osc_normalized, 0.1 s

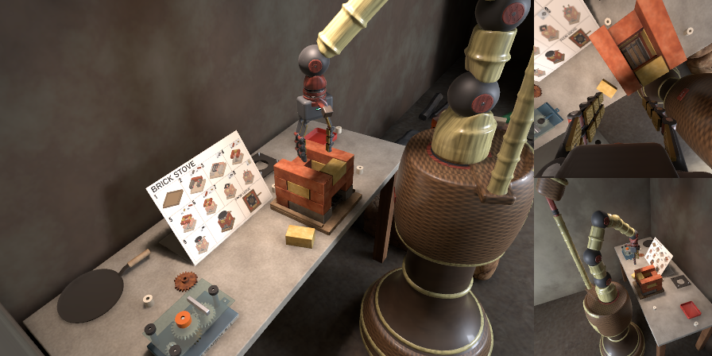R 463 91 321, -1 0 -100, -84 -55 0, 78. Base. Camera 356 1072 949, 21 -78 -59, -98 -20 -9

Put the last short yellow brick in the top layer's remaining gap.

[0.024, 0.042, -0.004, 0.011, 0.004, 0.120, -0.19, 0.000, 0.000, 0.000]
